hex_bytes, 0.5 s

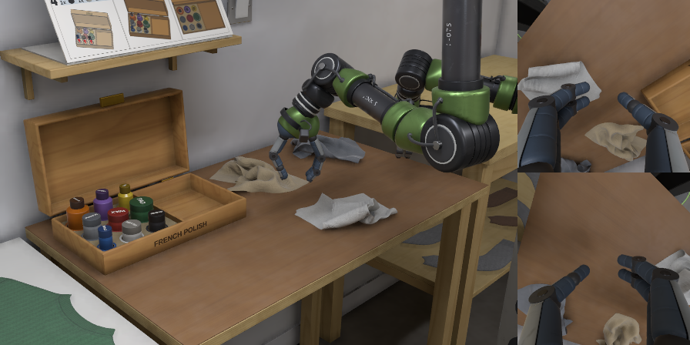R 378 606 1608, 0 100 0, -13 0 -99, 40, tips 0 -29 146, 12 28 146, -12 28 147. L 91 576 1367, 0 100 0, -100 0 0, 40, tips 0 29 146, 12 -28 147, -12 -28 147. Base. Camera 1527, 0 39 92, 100 -1 0

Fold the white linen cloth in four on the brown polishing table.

4F3B7F8DA8087F9996AF0800800800800800800800800800801805802800800800AE3800800800800800800800800800800800800
